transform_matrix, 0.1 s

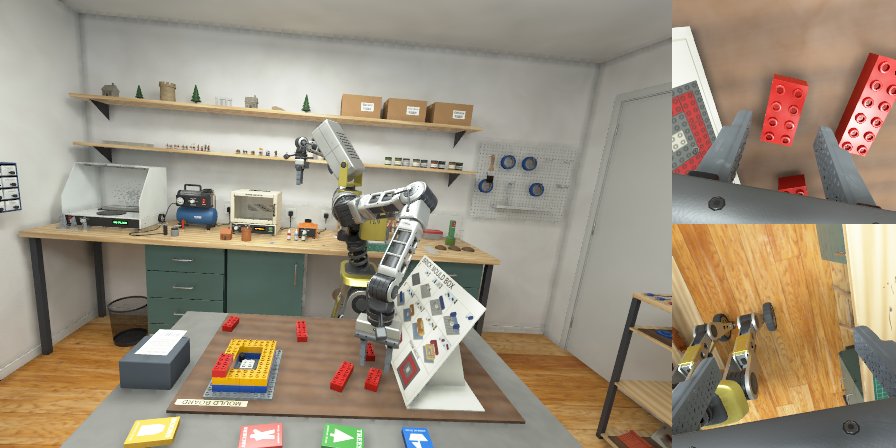R 297 -358 1283, 0 0 -100, 0 -100 0, 110. L -25 607 884, 0 0 -100, 94 -34 0, 52. Base. Camera 118 1319 1379, -2 -98 -18, -100 1 7
right matrix: 1.000 0.000 0.000 0.297 0.000 -1.000 -0.001 -0.358 0.000 0.001 -1.000 1.283; gripper: 0.110
left matrix: 0.344 0.939 0.003 -0.025 0.939 -0.344 0.000 0.607 0.002 0.003 -1.000 0.884; gripper: 0.052
base: 0.000 0.000 0.000

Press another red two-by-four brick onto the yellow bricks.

left matrix: 0.346 0.938 0.002 -0.026 0.938 -0.346 0.000 0.608 0.001 0.002 -1.000 0.868
